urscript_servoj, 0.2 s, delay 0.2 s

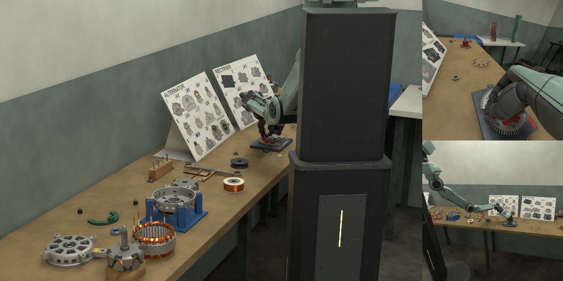R joints -12 37 50 -44 -62 105, 838 32 43, 46 8 -89, 31 -95 8, 3, tips 20 38 148, 21 70 150, 8 53 81, -13 49 72. Torso joints 725. Base. Camera -1744 479 884, 95 -8 -32, -8 -100 0
servoj([-0.2063, 0.6421, 0.8641, -0.7684, -1.0740, 1.8369])
rq_move(247)
set_thumb([0.020, 0.038, 0.148])
set_index([0.021, 0.070, 0.150])
set_middle([0.008, 0.053, 0.081])
set_ring([-0.013, 0.049, 0.072])
set_torso([0.725])
set_base([0.000, 0.000, 0.0000])

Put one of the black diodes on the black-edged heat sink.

servoj([-0.2058, 0.6457, 0.8475, -0.7734, -1.0641, 1.8474])
rq_move(255)
set_thumb([0.020, 0.042, 0.147])
set_index([0.022, 0.066, 0.149])
set_ring([-0.013, 0.050, 0.072])
set_base([0.000, 0.000, 0.0003])
